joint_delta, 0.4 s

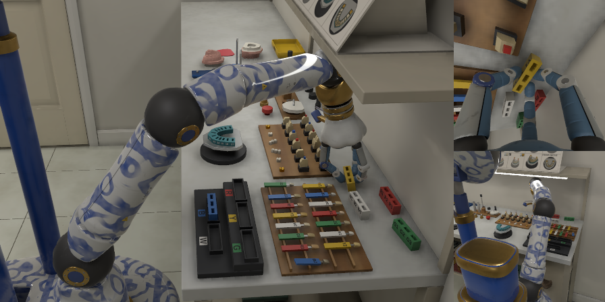R joints 5 28 38 70 -28 74 39, 603 151 25, 29 -4 -95, 95 -12 30, 19, tips 0 -22 147, 11 7 147, -14 9 146. Torso joints 198. Base. Camera 285 -687 596, 5 85 -52, 100 -6 0

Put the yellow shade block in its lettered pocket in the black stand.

R513441497579484412528481t500512495i489492493m511493494 B500500500
